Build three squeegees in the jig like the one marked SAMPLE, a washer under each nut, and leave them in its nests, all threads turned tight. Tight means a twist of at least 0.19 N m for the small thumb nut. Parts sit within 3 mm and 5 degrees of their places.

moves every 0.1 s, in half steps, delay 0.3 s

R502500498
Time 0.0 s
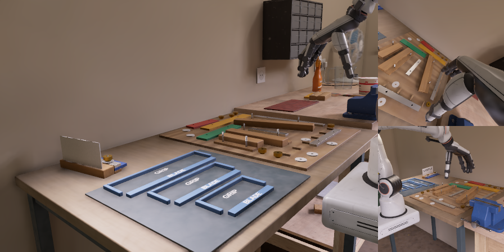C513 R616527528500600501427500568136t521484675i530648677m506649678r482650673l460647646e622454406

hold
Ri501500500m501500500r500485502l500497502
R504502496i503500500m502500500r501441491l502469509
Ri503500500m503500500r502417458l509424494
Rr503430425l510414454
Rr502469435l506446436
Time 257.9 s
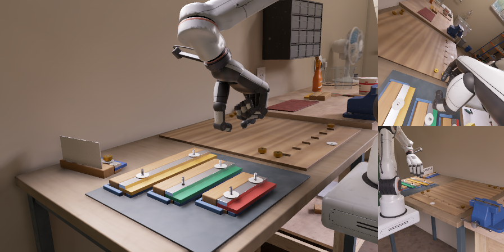C513 R535555455498600499587502549019t524538655i524595656m509561605r486557594l469555585e612453426

R622500553500544496500
R624500553502544494500
R622500551502544494500
R620500551500544496500
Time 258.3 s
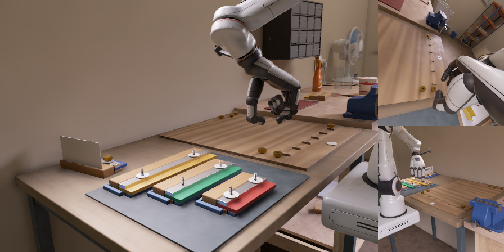C513 R560555467498600499598502518019t524538655i524595656m509561605r486557594l469555585e627452424

R618502553502542496500
R616506551502540494500
R600516542502536494500
R581530534502528494500
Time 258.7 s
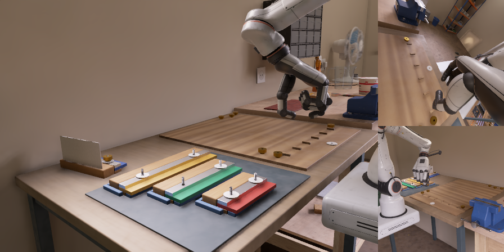C513 R585555478498600499599502486019t524538655i524595656m509561605r486557594l469555585e635453417

R551548522502516494500
R528558511502508496500
R514558503
R506548498
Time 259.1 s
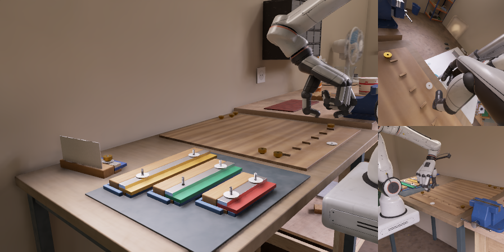C513 R604560487499600499593501463019t524538655i524595656m509561605r486557594l469555585e632452417

R504530498
R502516498
R502506498
hold
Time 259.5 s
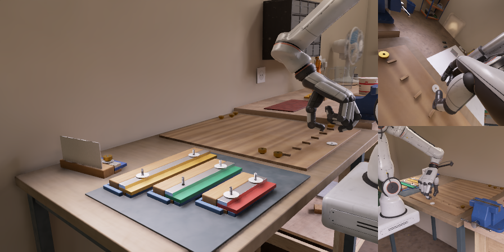C513 R606571488500600500592500461019t524538655i524595656m509561605r486557594l469555585e628452422

hold
hold
hold
hold
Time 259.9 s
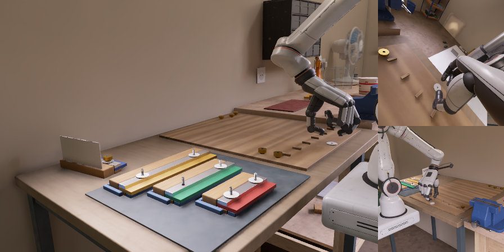C513 R606572488500600500592500461019t524538655i524595656m509561605r486557594l469555585e628452422

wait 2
R504510496
R506518494500502502500
R508524492
R508524494
R504520496
R502514498
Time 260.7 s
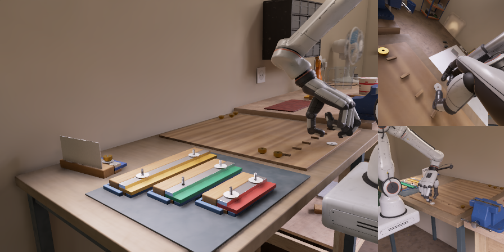C513 R607575488499600500592501461019t524538655i524595656m509561605r486557594l469555585e627452423

hold
hold
hold
hold
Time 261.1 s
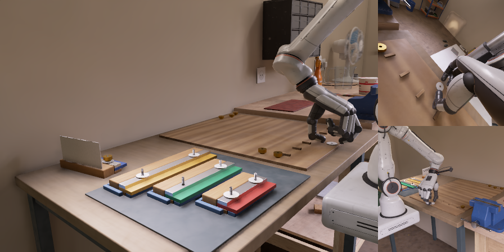C513 R607579487499600500592500461019t524538655i524595656m509561605r486557594l469555585e626452425

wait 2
R502502498t500503499i500498500
Rt500505499i500495500
hold
Rt500503500i500495500
Ri501495500
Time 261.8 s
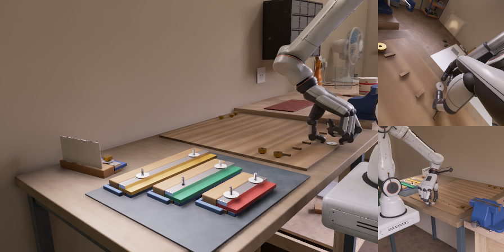C513 R607579487499600500592501461017t524540655i524594656m509561605r486557594l469555585e626452425

Rt500501500i501495500
Rt500502500i501495500
Rt500499500i500499500
Rt500502498i500498498m500500498r500500498l501500498
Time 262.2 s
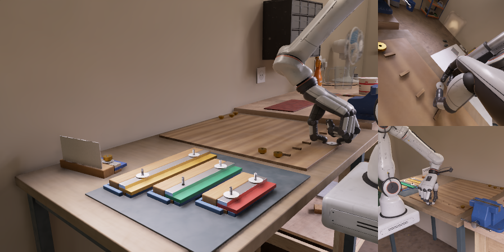C513 R607579487499600500592501461010t524543654i525588657m509561605r486557594l469555585e626452425

R502504500t500505497i500496497m500499495r500500496l501501496
Ri501495498r500500496
Rt501507498i501494498m500500495r500500496l501501496
Rm500500495r500500496l501501497
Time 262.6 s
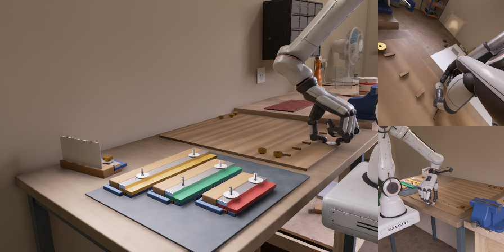C513 R607579487499600500592501461010t524543654i525587656m509561604r486557593l470555583e626452425

R504502498r500500496l501501497
Rm500500496r500501496l500501497
Rm500500496r500501496l500501497
hold
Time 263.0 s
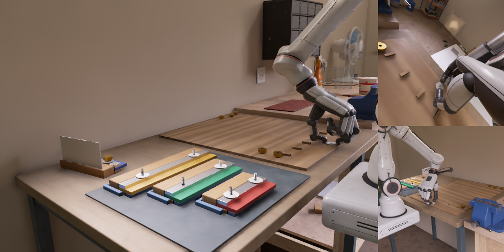C513 R607579487499600500592501461009t525543654i525587656m509561597r486557587l470557578e626452425

Rm500501497r499501496l500501497
R504500498
R504494498m500502498r499502498l500501498
R502482498
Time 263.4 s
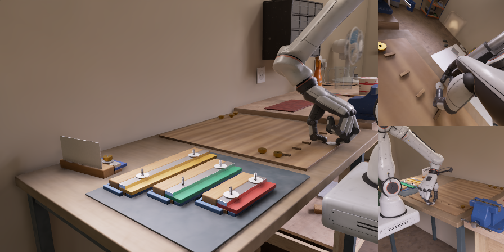C513 R607579487499600500592501461010t525543654i525587656m509561593r486558583l470558575e626452425

R502468498m500502498r500502499
R502452500
R500438500
R494430494500498498500
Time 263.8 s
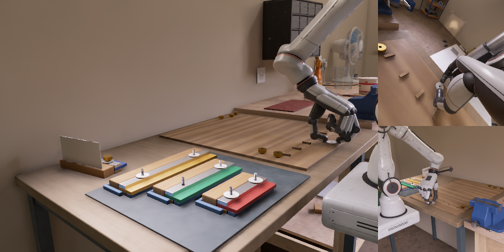C513 R607576487499600500592501461010t525543654i525587657m509563590r486559580l469559573e628452422

R485432487500494498500
R465446472498488498500
R444464460498482498500
R420482444500476498500
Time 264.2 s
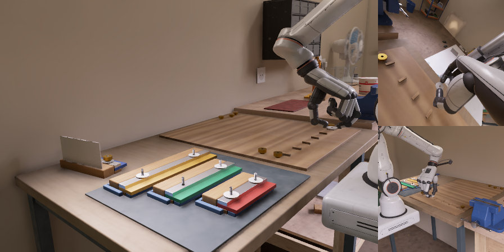C513 R606562486499600500592501462011t525543654i525587657m509564589r486560580l469559573e634453415

R405494432500470500500
R397500425498468502500
R395502425496468502500
R397502425496468502500
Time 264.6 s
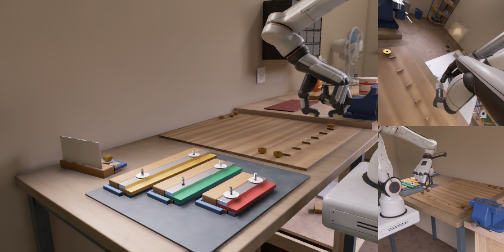C513 R592555477501600501597499476011t525543654i525587657m509564589r486560580l469559573e637453417

R395502423498466504500
R395502425498466506500
R395502425496468504500
R395502425496468504500
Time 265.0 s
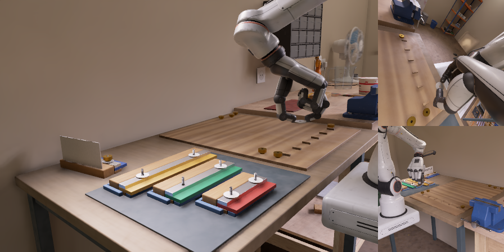C513 R569555462502600501600498501011t525543654i525587657m509564589r486560580l469559573e628452424

R397504425496468504500
R397504425498466504500
R397504427498466504500
R397502425496468504500
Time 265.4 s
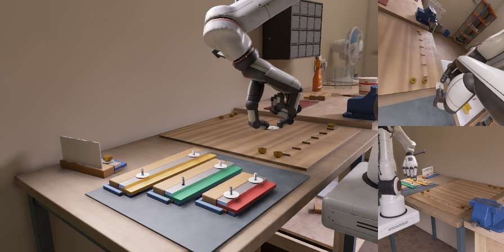C513 R546555446502600501597498525011t525543654i525587657m509564589r486560580l469559573e611453425

R395502425496468504500
R397504427498466506500
R401506430498466506500
R405508432498468504500
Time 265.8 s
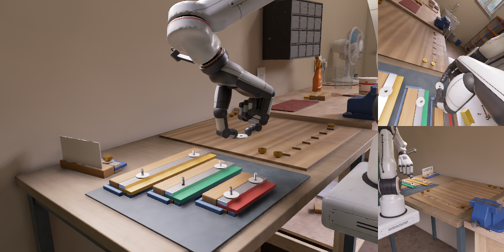C513 R523555430502600500588498547011t525543654i525587657m509564589r486560580l469559573e593458419

R415516438498472504500
R434532453498478504500
R457542470498486504500
R481546483500492506500
